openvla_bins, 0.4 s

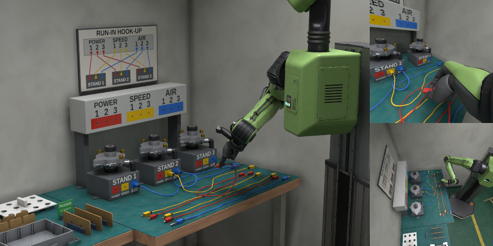R 138 151 2192, -39 83 39, 23 -32 92, 0, tips 16 36 124, 16 58 125, 7 45 63, -10 43 56. Base. Camera 733, -1 -98 -21

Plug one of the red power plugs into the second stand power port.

142 125 137 135 134 126 0 127 119 133 126 136 134 128 128 128 128 128 128 128 128 128
